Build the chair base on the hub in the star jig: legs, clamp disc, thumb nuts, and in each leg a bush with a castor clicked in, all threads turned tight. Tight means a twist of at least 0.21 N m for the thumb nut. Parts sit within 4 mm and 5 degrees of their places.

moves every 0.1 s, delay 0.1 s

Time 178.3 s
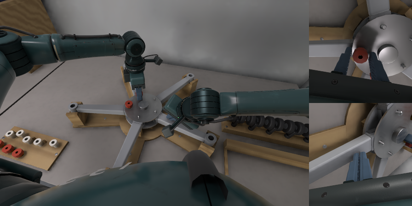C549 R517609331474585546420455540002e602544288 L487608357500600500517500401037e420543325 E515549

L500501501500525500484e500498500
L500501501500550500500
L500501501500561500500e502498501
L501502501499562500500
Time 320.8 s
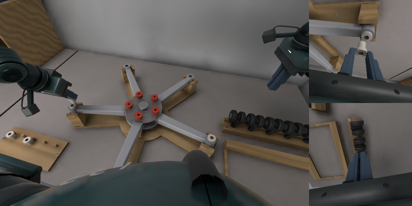C549 R593577335498600498517502598003e623525266 L430595344509590543403499524024e373538267 E515549

L560501521500506500500
L559501521500506499500e531498560
L559500521500506499500e536497556
L560499521500506500500e540497552
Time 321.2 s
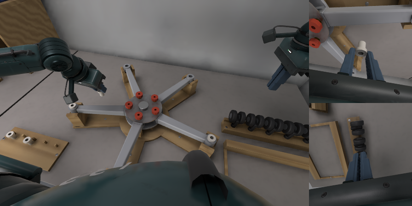C549 R593577335498600498517502598003e623525266 L455595353513590541405499532024e383538293 E515549

L560500521500506500500e543498547
L560500522501506499500
L559500522501506499500
L560500521501506500500
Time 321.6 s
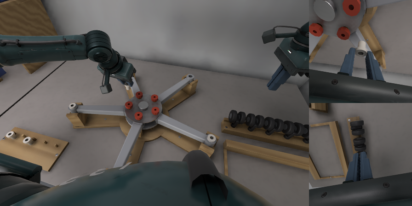C549 R593577335498600498517502598003e623525266 L479595362516590540408499539024e401537313 E515549

L560499522500506500500
L559500521500505500500e553500523
L560500522501505499500e556499519
L559499522502506499500
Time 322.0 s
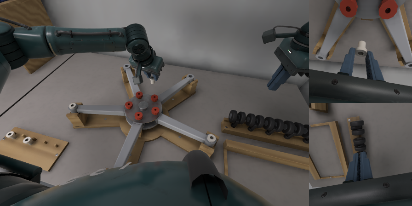C549 R593577335498600498517502598003e623525266 L504595371519590538412499547024e423538325 E515549

L559499522501506499500
L559500522501506499500
L557500522501506500500
L551501520502505500500
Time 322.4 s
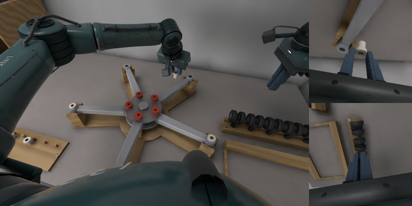C549 R593577335498600498517502598003e623525266 L529595380523590537416500554024e448540330 E515549

L535505514
L517510508501502499500
L505509504
hold
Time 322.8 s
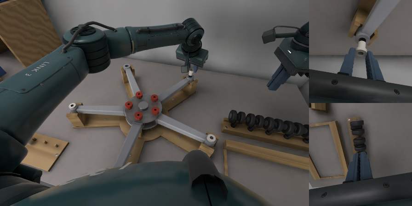C549 R593577335498600498517502598003e623525266 L545597386525589537418499558024e466543328 E515549

hold
hold
L499501501
hold
L500502500
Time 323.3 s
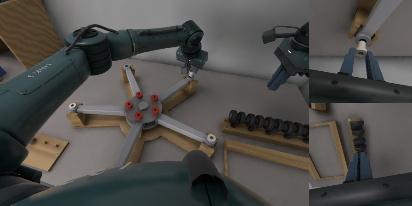C549 R593577335498600498517502598003e623525266 L545599386526589537419500558024e467543328 E515549

L500503499
L500507499
L499509500
Le500499500
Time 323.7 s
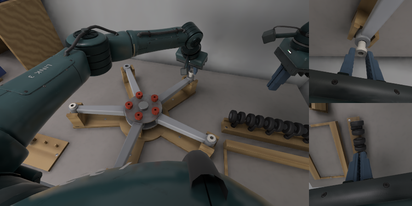C549 R593577335498600498517502598003e623525266 L545600386526589537419500558024e467544328 E515549

L499505500
hold
hold
L499510499
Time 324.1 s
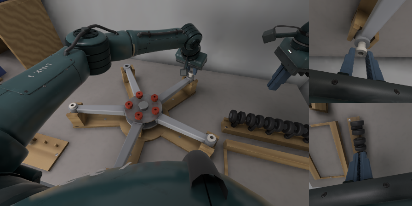C549 R593576335498600498517502598003e623525267 L545600387526589537419500558024e467543328 E515549

L499515499
L499520499
L499524499
L499528498
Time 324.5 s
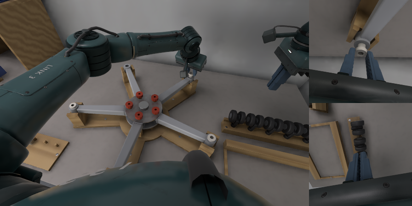C549 R594576335498600498517502598003e623525267 L545602387527588539419499558024e467544328 E515549

L498530498
L498526498
hold
hold
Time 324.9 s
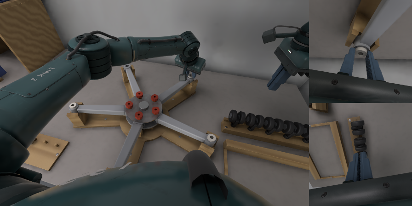C549 R593576335498600499517502598003e623525267 L545605387528588539419499558024e467547328 E515549

L499511499498500501500
L500502500500500501510
L500500500500500500500
hold
hold
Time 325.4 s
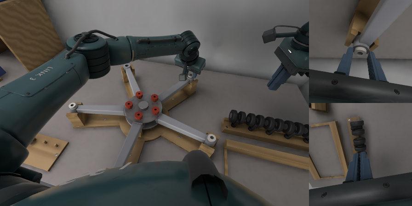C549 R593576335498600498517502598003e623525266 L545604387527588540419499558034e465546328 E515549

L500498500
L497489499
L491480497499498500500
L472483490498495500503e467485506
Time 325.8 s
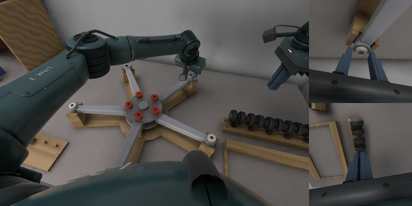C549 R593576335498600498517502598003e623525266 L545603386528588539419499558034e465545328 E515549

L454493481496492500500e450487506
L443500478495491501500
L441501476495490501500
L441501476496490500500
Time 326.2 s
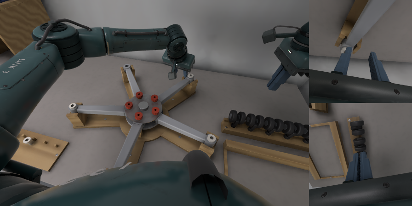C549 R593577335498600498517502598003e623525266 L529599380524589538414501550037e447541330 E515549

L441501476496490500500
L441501477496490501500e448494486
L441501477496489501500e449494482
L442501477496490501500e452497479
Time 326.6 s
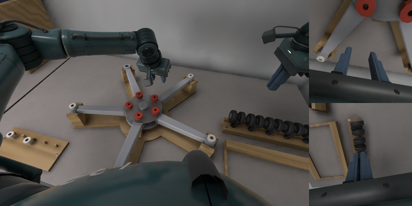C549 R593577335498600498517502598003e623525266 L504599370518591537407503537037e424539325 E515549

L441502476496489501500e450498474
L441501476496489501500e453497471
L441501476497489501500
L441501477497490501500
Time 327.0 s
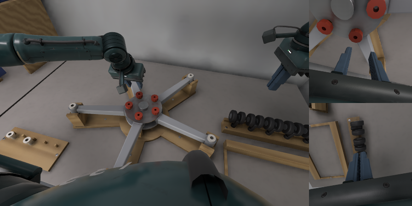C549 R593577335498600498517502598003e623525266 L480599361512593535403504522037e404538315 E515549

L441501477497490501500
L442501477497490501500
L442501477497489501500
L442500477498489501500
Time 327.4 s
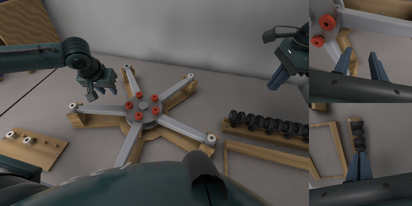C549 R593577335498600498517502598003e623525266 L456599351506594533400504508037e387538298 E515549

L443500477498489501500
L442500477498489501500
L442500476498490501500
L443500475499490502500e489500442
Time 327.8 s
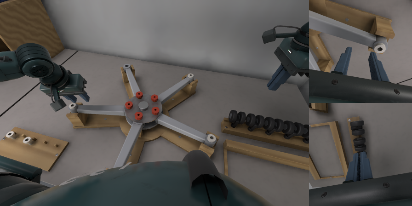C549 R593577335498600498517502598003e623525266 L432599341500595531400503492037e375538275 E515549

L444500473499489502500e493502442
L445500471499489502500e498503441
L446501469499489501500e502501442
L448505468499489501500e506499448
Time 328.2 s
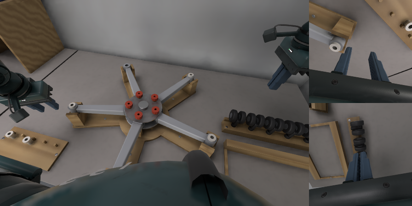C549 R593576335498600498517502598003e623525266 L408598330494596529403501477037e372538251 E515549

L450511469499490502500e508498453
Re500500500 L460525474499492502500e507498467
L471535482500494501500e504499483
Re500500500 L485535491e501500496
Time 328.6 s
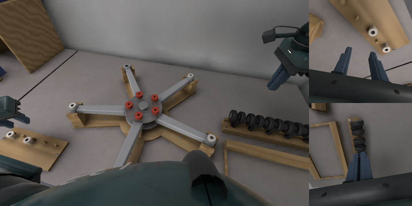C549 R593577335498600498517502598003e623525266 L389604317489596527407499464037e374538231 E515549

L494527496e500502503
L500514500
L500506500
hold
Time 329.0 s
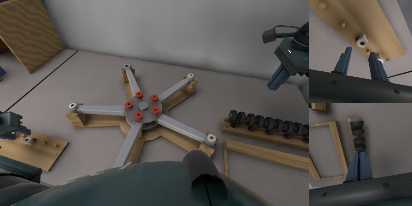C549 R593577335498600498517502598003e623525266 L385616315488596526408499461037e375538231 E515549

hold
L499507499
L498515499
L499519499
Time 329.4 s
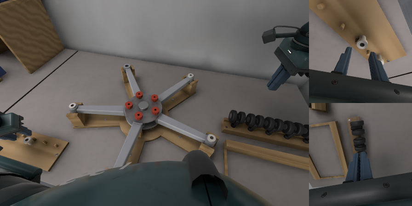C549 R593577335498600498517502598003e623525266 L384618315488596526408499461037e374538231 E515549

L500517500
L500511500
hold
hold
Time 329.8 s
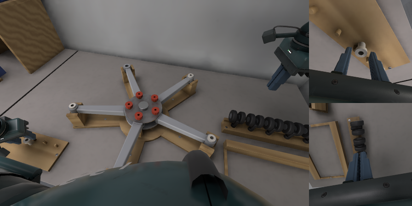C549 R593577335498600498517502598003e623525266 L384624315488596526408499461037e374539234 E515549

L500500500
L500500500500499500476
hold
hold
hold
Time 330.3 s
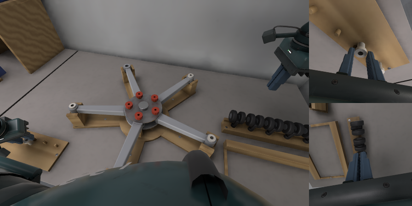C549 R593577335498600498517502598003e623525266 L384624314487596526408499461024e374539234 E515549

hold
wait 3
L500488500
L500473500e503499489
L502457502500501500500e503498485
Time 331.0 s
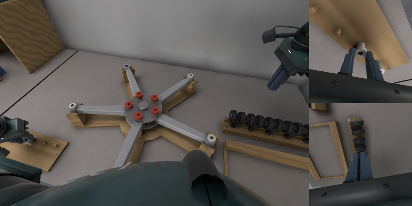C549 R593577335498600498517502598003e623525266 L384622315488596526408499460023e374538233 E515549

L505448506e502498490
L514450515499503500500e497498508
L524457527499504500500e492500526
L533474537499506500500e490501546
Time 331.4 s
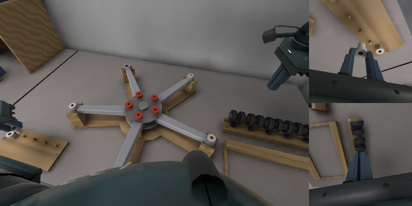C549 R593576335498600498517502598003e623525267 L387603317488596527407499462023e375538231 E515549

L539488543500507500500e492501557
L541497545500507500500e497501562
L542500546500508500500
L541500545500508500500
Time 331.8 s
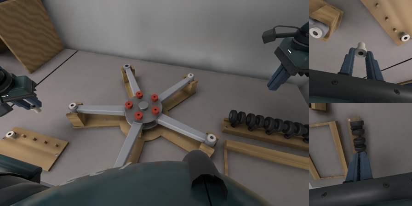C549 R593577335498600498517502598003e623525266 L402595334490596527404498471023e372538253 E515549

L541500544500507500500
L542500545500507499500
L542500546500508499500
L542500546501508500500
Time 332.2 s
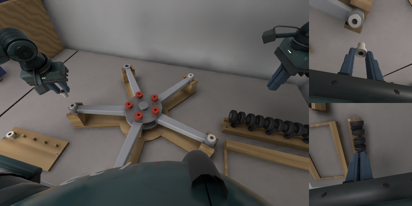C549 R593577335498600498517502598003e623525266 L419595352493596527402499481023e376538278 E515549

L541500545501507500500e529499551
L541500546501507500500e533498549
L541500546501508500500e536498545
L541500545501508500500e539500541
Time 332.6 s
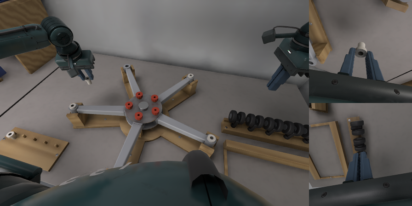C549 R593577335498600498517502598003e623525266 L436596372497596527400499492023e388538300 E515549

L541499545501507500500e543501537
L541500545501507500500e547501536
L541500546501508500500
L538500544501507500500
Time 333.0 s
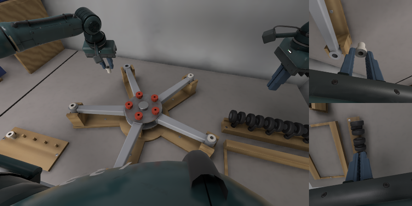C549 R593577335498600498517502598003e623525266 L453595390500596528400499503023e406538317 E515549

L534501539501506500500
L523506527501504500500
L511511514501502500500
L502509505501501500500
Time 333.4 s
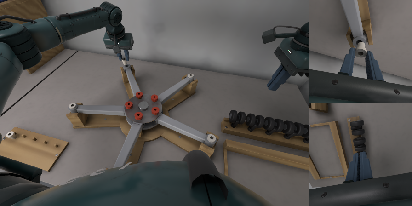C549 R593577335498600498517502598003e623525266 L468596406502596528401499511023e427540326 E515549

hold
L499500500
hold
hold
L499501500
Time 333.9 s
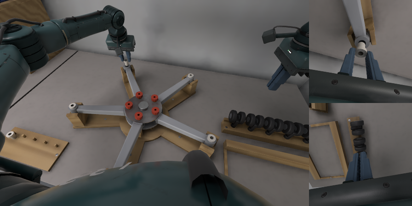C549 R593577335498600498517502598003e623525266 L468599407503596528401499512023e429541327 E515549

L499502499
hold
L500503500
L500506500
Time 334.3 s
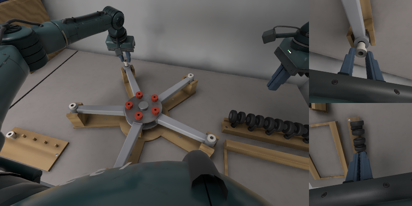C549 R593577335498600498517502598003e623525266 L468599407503596528401499512023e428541327 E515549

L500508499
L500506499
hold
hold
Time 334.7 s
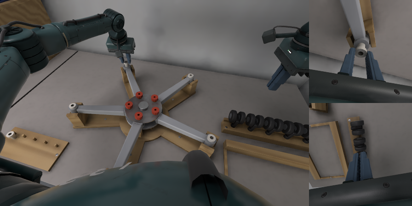C549 R593577335498600498517502598003e623525267 L468601407503596529401499512023e428542327 E515549

L500509499
L500514499
L500518499
L500522499
L500525498
